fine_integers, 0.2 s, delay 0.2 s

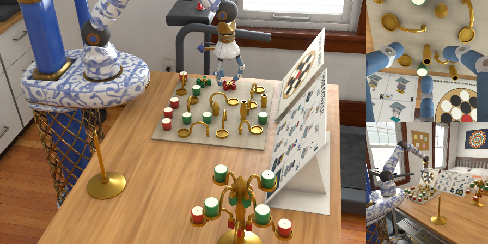R 562 -19 197, -1 -1 -100, 37 93 -1, 54, tips 0 -41 147, 27 16 147, -27 16 147. Base. Camera 832 -1457 1050, -24 78 -58, 97 25 -6
56180,-1929,19699,-5896,-30770,119,5372,0,-4149,14680,2731,1577,14691,-2733,1579,14691,0,0,0

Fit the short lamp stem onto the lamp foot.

64738,4736,15843,-7878,-30441,56,4118,0,-3286,14680,2505,1421,14690,-2507,1421,14689,-4,0,0
